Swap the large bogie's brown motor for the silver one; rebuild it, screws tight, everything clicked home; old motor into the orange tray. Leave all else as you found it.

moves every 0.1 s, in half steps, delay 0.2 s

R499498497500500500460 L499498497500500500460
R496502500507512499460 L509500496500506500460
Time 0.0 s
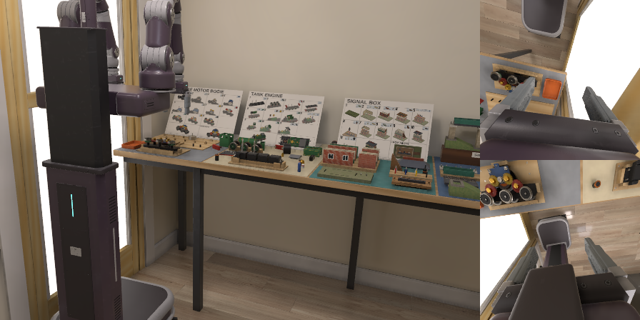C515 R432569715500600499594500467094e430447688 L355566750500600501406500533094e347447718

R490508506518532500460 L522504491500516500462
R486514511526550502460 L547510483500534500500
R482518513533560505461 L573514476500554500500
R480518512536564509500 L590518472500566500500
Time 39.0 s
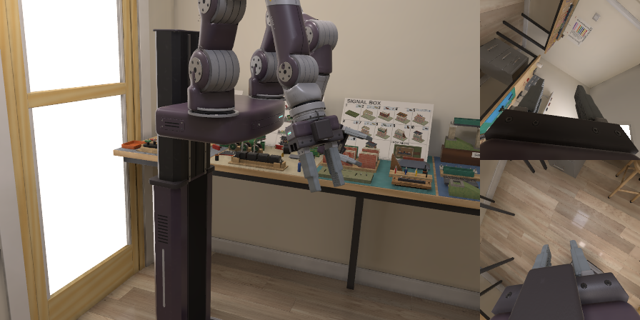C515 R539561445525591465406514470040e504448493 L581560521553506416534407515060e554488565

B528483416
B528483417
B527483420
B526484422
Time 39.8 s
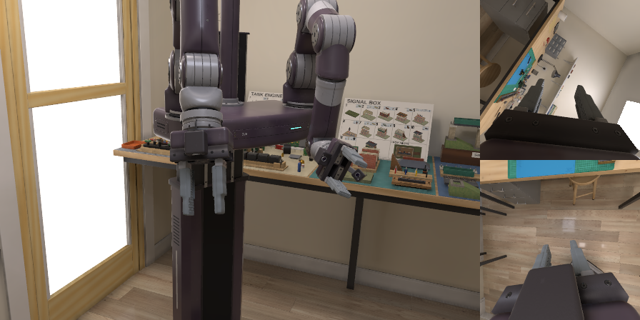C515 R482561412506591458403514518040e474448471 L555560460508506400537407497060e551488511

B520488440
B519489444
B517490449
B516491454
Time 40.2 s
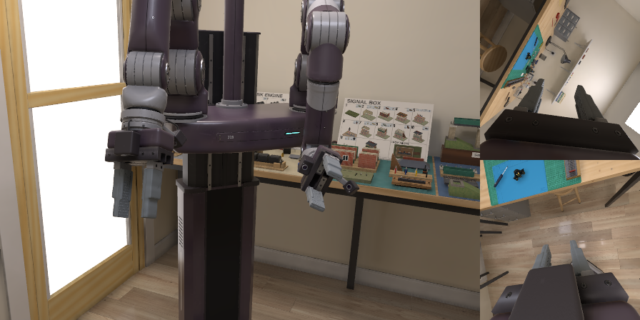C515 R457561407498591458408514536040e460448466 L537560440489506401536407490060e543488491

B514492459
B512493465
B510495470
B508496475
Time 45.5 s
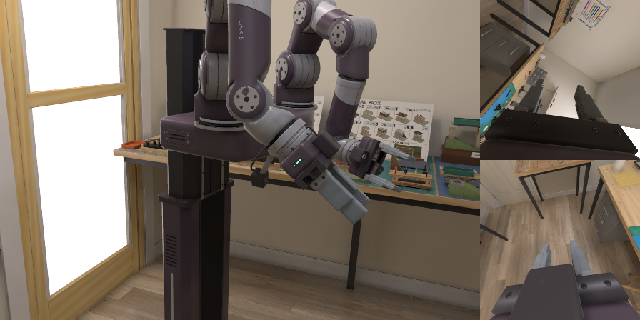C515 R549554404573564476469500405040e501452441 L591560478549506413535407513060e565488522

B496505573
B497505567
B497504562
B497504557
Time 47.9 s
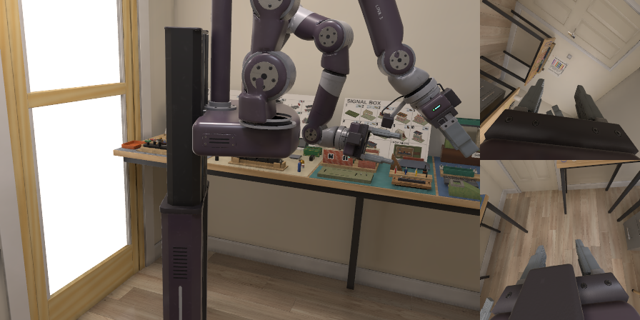C515 R616544469565574485478500402060e543442486 L606560533585506447524407529060e562489560

hold
hold
hold
hold
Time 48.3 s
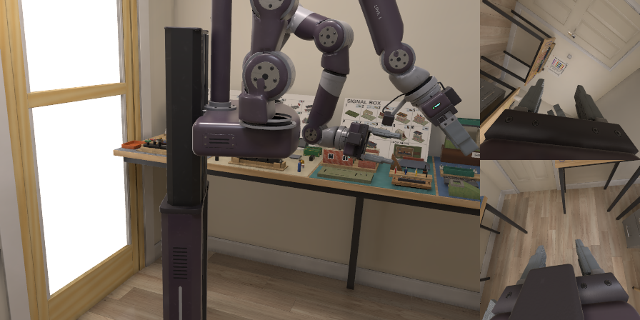C515 R616544469565574484477500403060e543442487 L606560533585506447524407528060e562488560

hold
R498496504
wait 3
B501499503
B505497509
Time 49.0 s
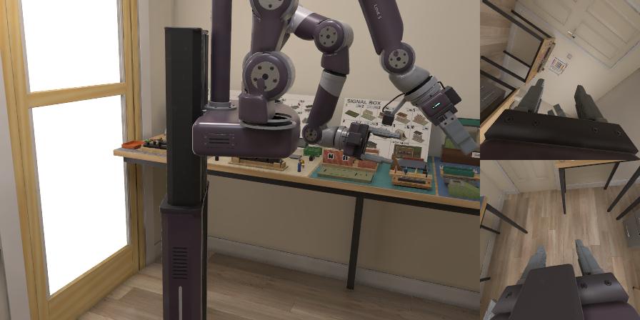C515 R616544470565574484477500403060e543442487 L606560533585506447524407528060e562488560

B511495517
B518492526
B524489535
B529486543
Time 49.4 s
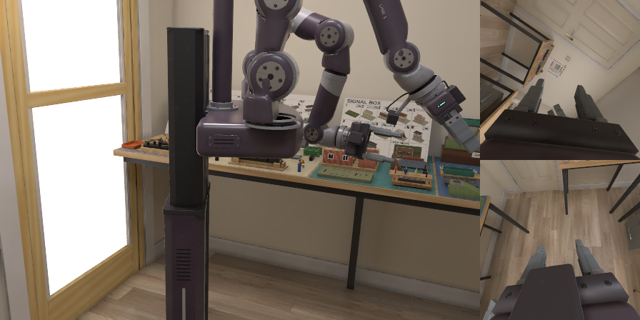C515 R621544472566574487480500402060e546442487 L608559535587506450523407529060e564488560

R503502499 B534484551
B540482558
B544481564
B548480570
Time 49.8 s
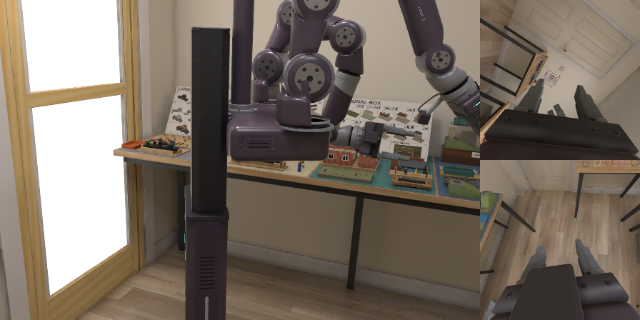C515 R643544483567574496494500400060e564442487 L622560543592506462519407532060e573488562

B551478575
B554477579
B556477582
B557476583
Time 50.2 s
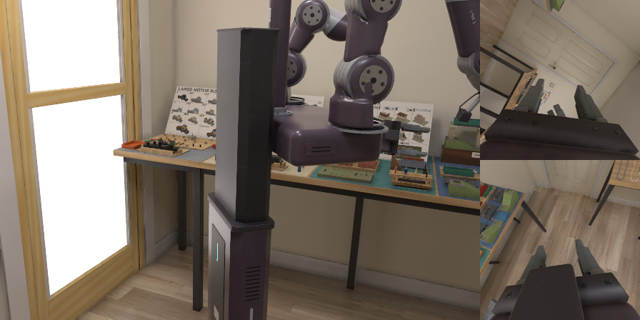C515 R673544505566574510514500401060e594442493 L639560560598506483512407535060e587488568

B558476584
B558476584
B557476583
B555477581
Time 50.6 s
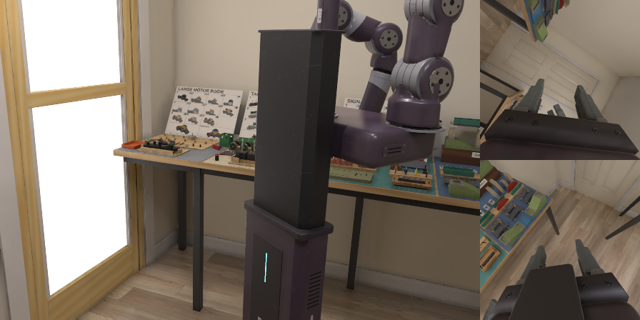C515 R701544539562574526538500408060e627442508 L655560584600506507503407537060e602488579

B553478578
B550479574
B546480568
B542481562
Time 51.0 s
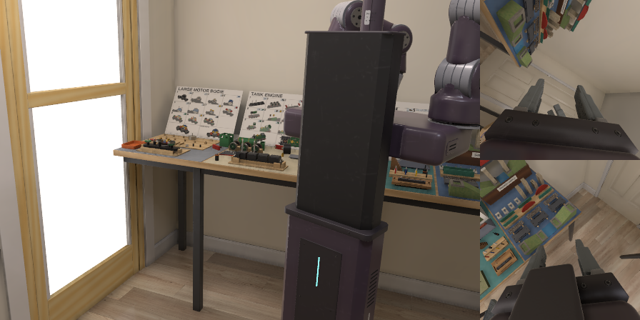C515 R719544576554574539559500419060e655442529 L664560610595506530494407537060e614489593

B538483555
B533485548
B527488540
B521490532
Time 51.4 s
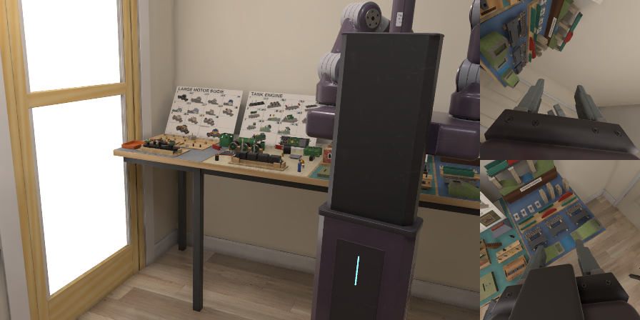C515 R727544607546574548572500431060e673442550 L667560630588506546488407535060e621488605

R495496497 B515493523
B509496513
hold
hold
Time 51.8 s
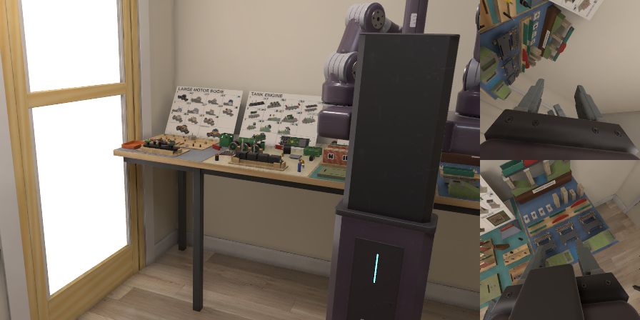C515 R729544622542574552578500437060e680442562 L667560640584506554485407534060e624488612

hold
hold
hold
hold
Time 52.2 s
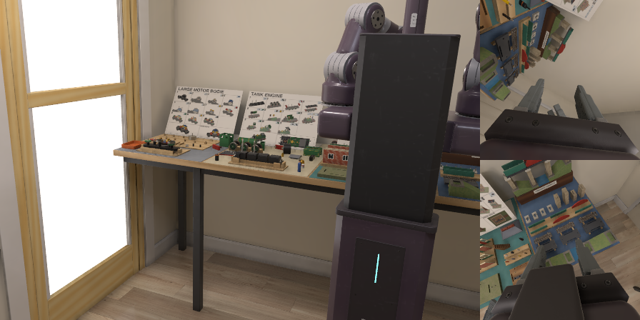C515 R728544622542574552578500437060e681442564 L667560640584506554485407534060e624488613

hold
hold
R495504511500488500500
R494510526497476501500
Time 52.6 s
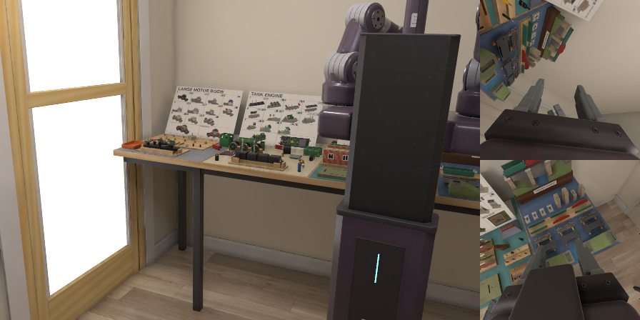C515 R729544623542574552578500437060e681442564 L667560641584506554485407534060e624489613

R493518541497464501500
R488524550497454501500
R486526554495450502500
R486526554495448502500
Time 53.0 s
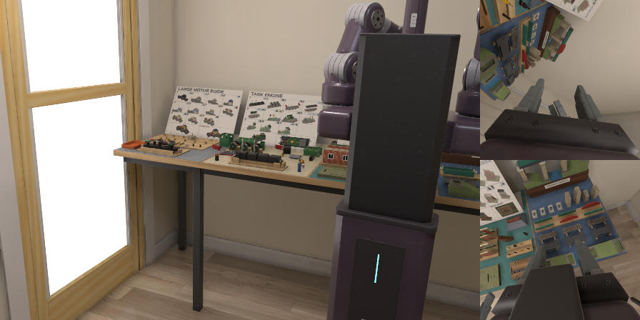C515 R728547629531575558589499454060e685444567 L667560640584506554485407534060e624488613

R486526551496448503500
R486526546496450503500
R487520538497458501500
R490514529498468499500
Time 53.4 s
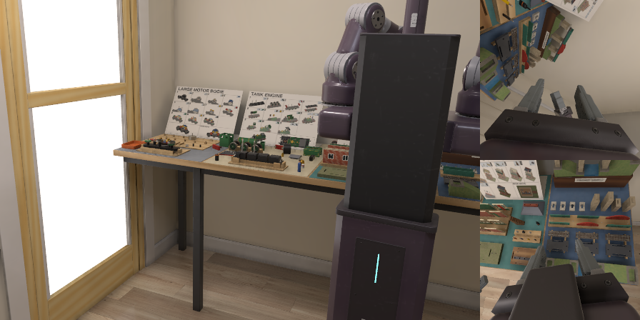C515 R725553641507578562599500489060e695448576 L667560640584506554485407534060e624488613

R494506517500482500500
hold
hold
hold
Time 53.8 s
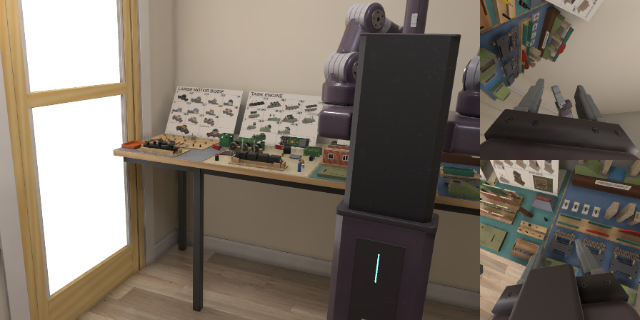C515 R724556646495579561600500509060e700453581 L667560640584506554485407534060e624488613

R488500492502512501490
R479504485503524499500
R466508474503536499500
R459512466503544499500
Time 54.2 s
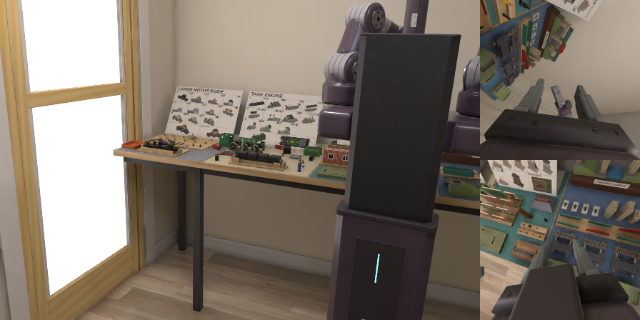C515 R723557645498578562600500503050e699453581 L667560640584506554485407534060e624488613

R456514462503548499500
R459516461503548499500
R467514468502542501500
R477510475500532500500
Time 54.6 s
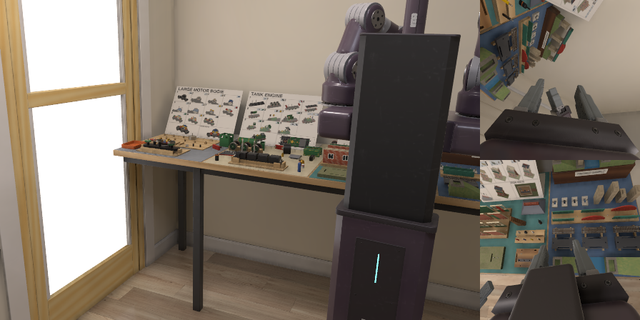C515 R715559638518577561596500472050e690451579 L667560640584506554485407534060e624489613

R487504487500516500500
R495500493500506500500
hold
hold
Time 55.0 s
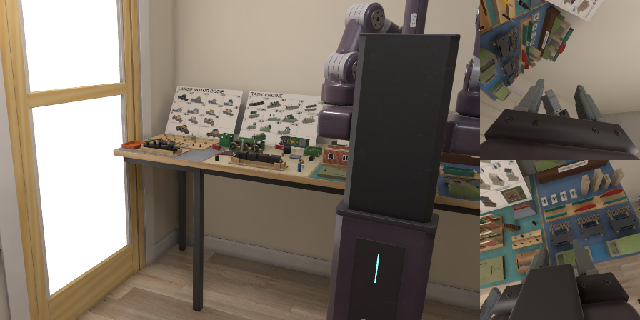C515 R710562634529577557589500455050e683452580 L667560641584506554485407534060e624489613

hold
B501504500
B503510501
B506517502
B508525502
